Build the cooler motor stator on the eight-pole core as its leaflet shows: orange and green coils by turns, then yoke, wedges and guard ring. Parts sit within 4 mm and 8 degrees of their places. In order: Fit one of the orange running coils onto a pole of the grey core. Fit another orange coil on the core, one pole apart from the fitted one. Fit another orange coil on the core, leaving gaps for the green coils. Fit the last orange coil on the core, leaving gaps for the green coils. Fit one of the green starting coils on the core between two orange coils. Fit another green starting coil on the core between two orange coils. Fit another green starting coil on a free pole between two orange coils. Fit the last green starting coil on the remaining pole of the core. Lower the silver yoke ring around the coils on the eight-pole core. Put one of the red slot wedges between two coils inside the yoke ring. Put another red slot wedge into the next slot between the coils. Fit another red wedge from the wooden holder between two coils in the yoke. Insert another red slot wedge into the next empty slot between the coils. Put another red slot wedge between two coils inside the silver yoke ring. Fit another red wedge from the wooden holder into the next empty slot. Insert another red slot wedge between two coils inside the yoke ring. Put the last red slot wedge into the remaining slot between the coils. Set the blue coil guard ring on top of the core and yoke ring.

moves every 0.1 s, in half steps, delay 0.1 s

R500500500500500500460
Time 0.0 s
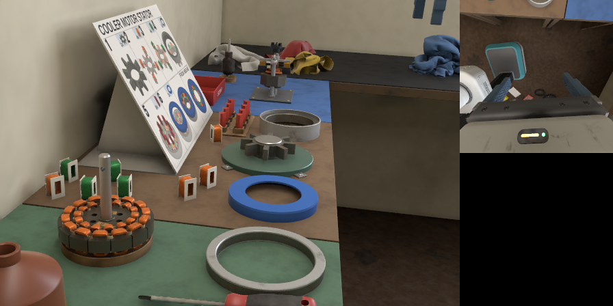C520 R602527542500600500503500600110e624430461

R491504500500500500460
R479510497500498500460
R451522494500496500460
R424534493500492500460
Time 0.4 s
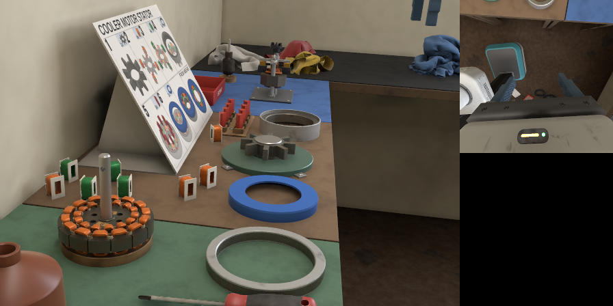C520 R598529541500600500502500600081e623430462

R403546490500492500460
R396550491500490500464
R395550488500490500500
R395550488501490503500
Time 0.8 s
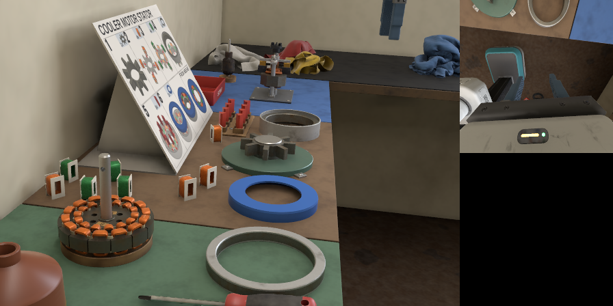C520 R578539539501600500495500600045e615433468

R393550487501492503500
R393550487499490502500
R392550489500490500500
R395550488500490500500
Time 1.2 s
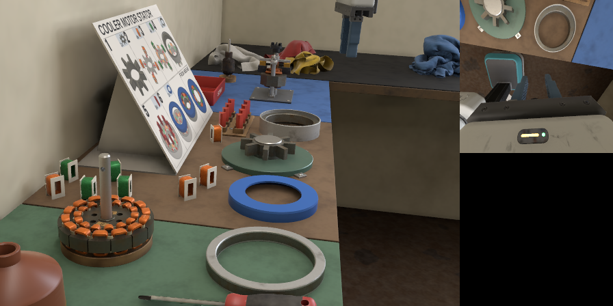C520 R557549537501600500489501599036e603439475

R395550488501490503500
R395550488501490503500
R395550488499492502500
R393550487500492500500
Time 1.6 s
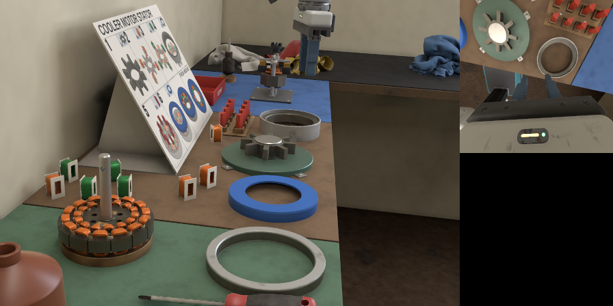C520 R536559535500600500482500598036e589447480

R395550488502490501500
R395550488502490501500
R395550488499490502500
R395550488499490502500
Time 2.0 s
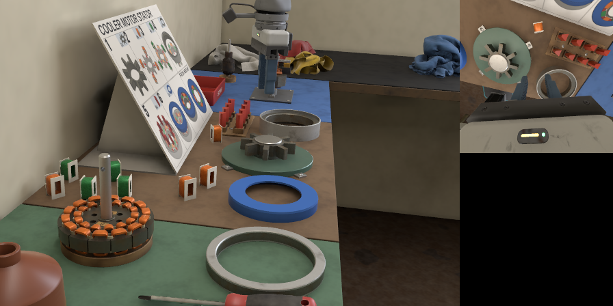C520 R515569532501600500476500597036e574459483

R397548489501490503500
R401546489502492501500
R418538492500494500500
R440528493499494502500
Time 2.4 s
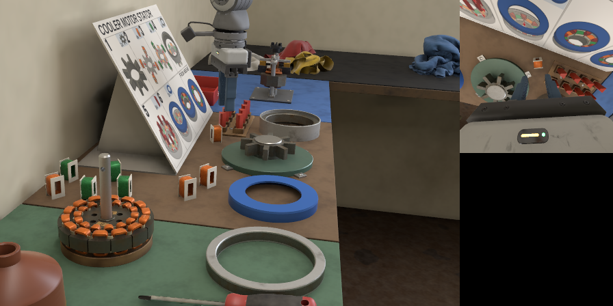C520 R495578530501600500470500595036e561473484

R468514496
hold
hold
hold
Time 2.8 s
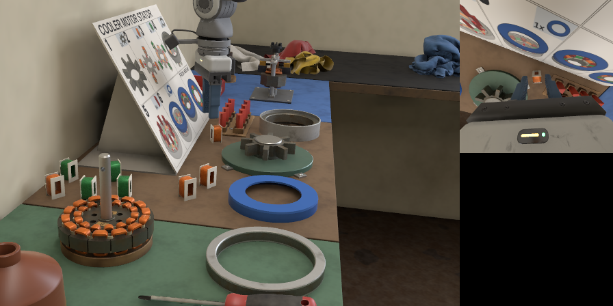C520 R491580530500600500469500595036e559477485

hold
R502502501
R505512503
R509524505500502500500
R510536503
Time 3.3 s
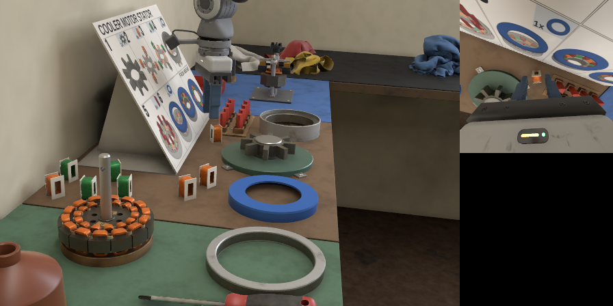C520 R492581530500600500469500595036e559477485

R508542502
R504540500
R501532503
R500520500
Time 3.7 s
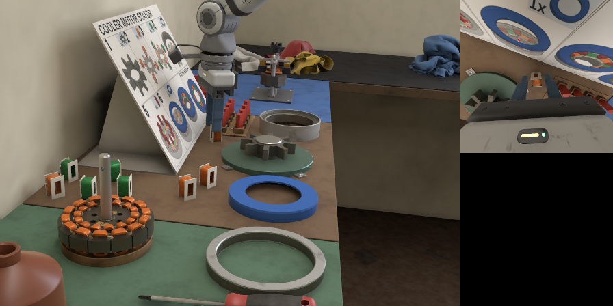C520 R493589530500600500470500595036e557481487

R500508500
hold
R500498500500500500478
hold
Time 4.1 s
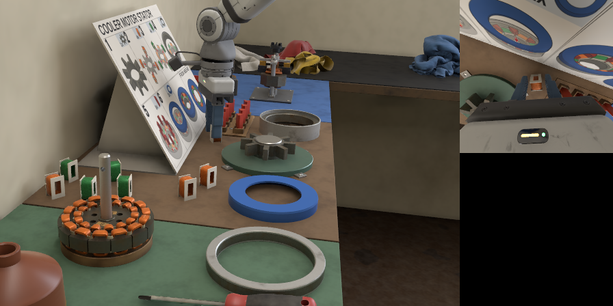C520 R493591531500600500469500595036e557481487

hold
hold
hold
hold
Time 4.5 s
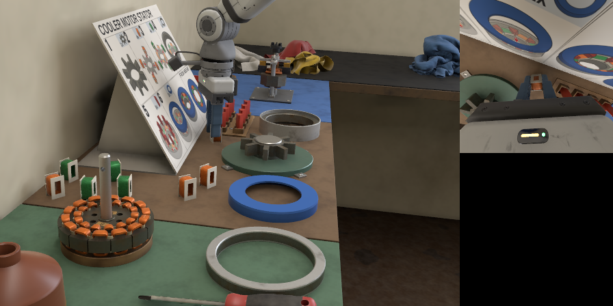C520 R493591531500600500469500595022e557482487

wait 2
R500474500
R501450498
R505430491
R508430481501504498500
R509444471501514498500
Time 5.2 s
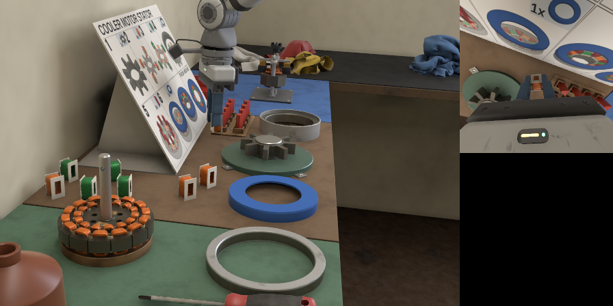C520 R493581530500600500470500595022e560474484

R513462459500530500500
R522482439500544500500
R529488422500554500500
R527494426498552499500
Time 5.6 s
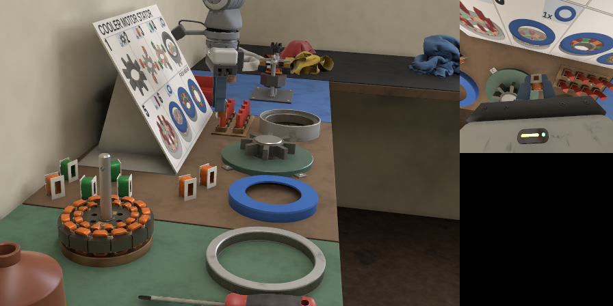C520 R496575520500600501492499600022e564465477

R521500445497544501500
R512518466498526499500
R509536475500510500500
R503552486
